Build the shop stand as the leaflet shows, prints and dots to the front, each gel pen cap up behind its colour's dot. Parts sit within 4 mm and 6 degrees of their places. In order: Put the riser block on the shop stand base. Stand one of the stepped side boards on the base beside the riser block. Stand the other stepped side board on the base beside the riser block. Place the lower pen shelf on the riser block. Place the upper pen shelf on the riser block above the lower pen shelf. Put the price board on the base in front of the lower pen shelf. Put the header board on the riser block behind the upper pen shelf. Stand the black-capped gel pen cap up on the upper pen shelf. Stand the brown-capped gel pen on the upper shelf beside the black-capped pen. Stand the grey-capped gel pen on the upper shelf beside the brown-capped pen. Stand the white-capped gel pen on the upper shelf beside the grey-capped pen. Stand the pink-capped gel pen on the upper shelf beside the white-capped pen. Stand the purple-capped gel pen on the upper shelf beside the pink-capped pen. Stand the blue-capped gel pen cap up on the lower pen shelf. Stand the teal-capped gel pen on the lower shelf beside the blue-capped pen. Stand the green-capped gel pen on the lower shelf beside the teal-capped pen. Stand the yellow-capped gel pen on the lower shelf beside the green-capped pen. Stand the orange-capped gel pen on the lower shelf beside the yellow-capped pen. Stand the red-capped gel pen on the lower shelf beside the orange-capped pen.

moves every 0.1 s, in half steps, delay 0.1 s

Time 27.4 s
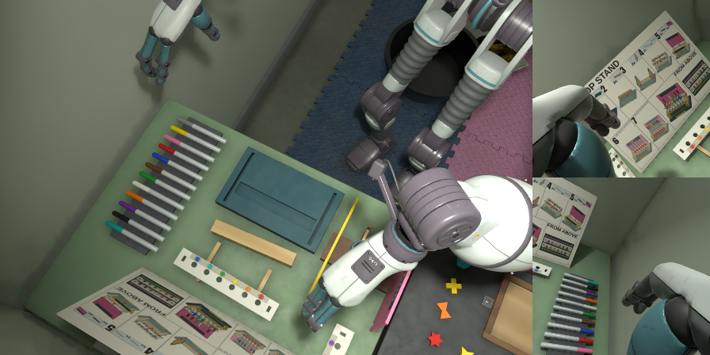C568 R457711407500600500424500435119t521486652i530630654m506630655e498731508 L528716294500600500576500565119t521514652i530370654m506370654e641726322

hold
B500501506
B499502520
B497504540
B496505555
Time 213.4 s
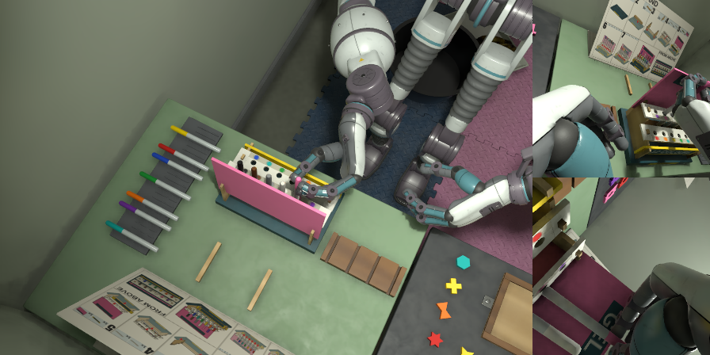C568 R514730346411488457543503410006t522544653i529570654m506570654e556757504 L576746351436547561552468579040t521472653i530412655m506412654e708752409

R500508500
hold
R500502500
hold
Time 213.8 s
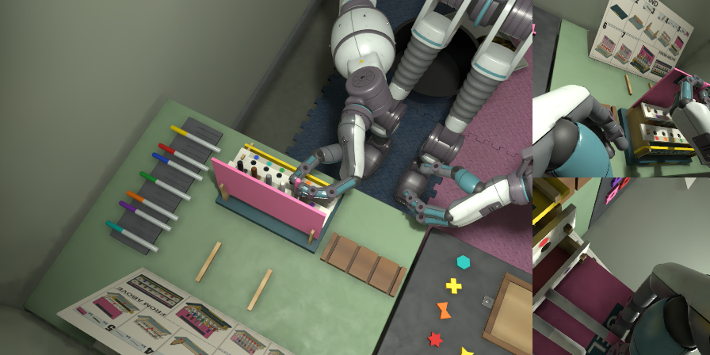C568 R514732346411489457543503410006t522544653i529570654m506570654e558758504 L576746351436547561552468579040t521472653i530412655m506412654e708752409

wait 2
R500512500
R502524499
R502538501e536502505
R501540502e541502506
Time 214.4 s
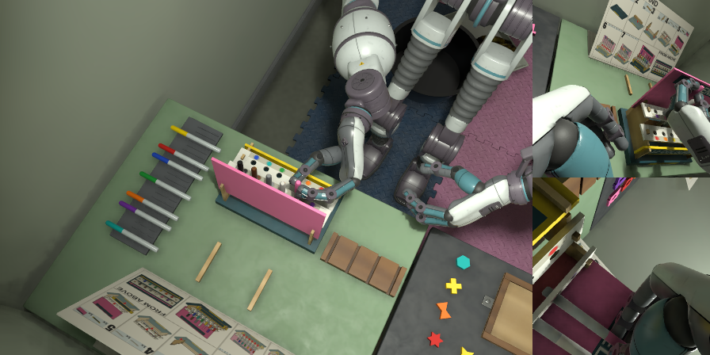C568 R514735346411489457543503410006t522544653i529570654m506570654e560758505 L576746351436547561552468579040t521472653i530412655m506412654e708752409

R500546500e540502504
R500540500e526502503
R500532500e505500505
R500522500e495498503
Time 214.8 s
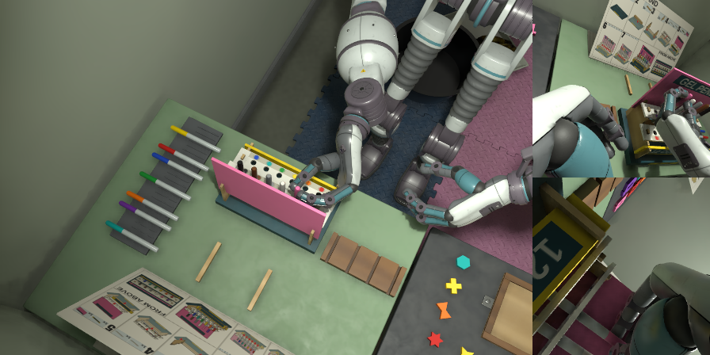C568 R514744346411488457543503410006t522544653i529570654m506570654e567758505 L576746351436547561552468579040t521472653i530412655m506412654e708752409

R500512500e494498502
Re496500501
hold
hold
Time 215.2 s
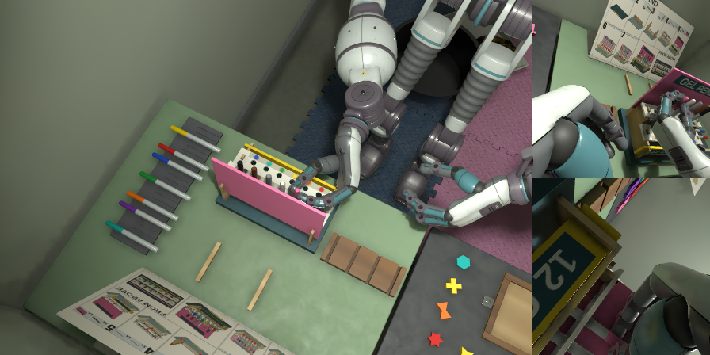C568 R514746346411489457543503410006t522544653i529570654m506570654e567758506 L576746351436547561552468579040t521472653i530412655m506412654e708752409

hold
hold
Rt501517494i500489496m501494497
R500500500498500501500t500506498i500496499m500498499
Rt500499500i500501500m500501500e502500499
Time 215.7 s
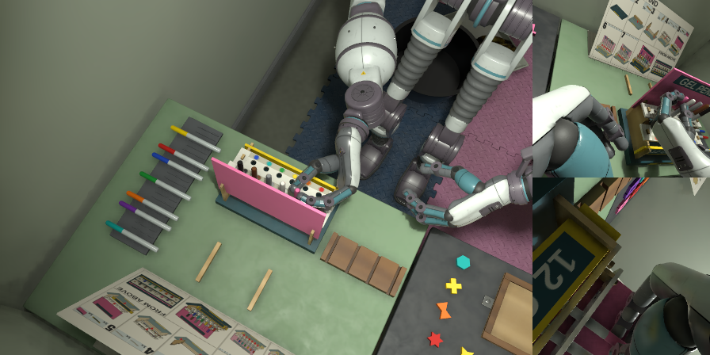C568 R514746346411488457543503410006t521544653i530571654m506571654e566758506 L576746351436547561552468579040t521472653i530412655m506412654e708752409

hold
Ri500501500m500501500
Rt500499500i500501500m500501500
Rt500497500i500503500m500503500
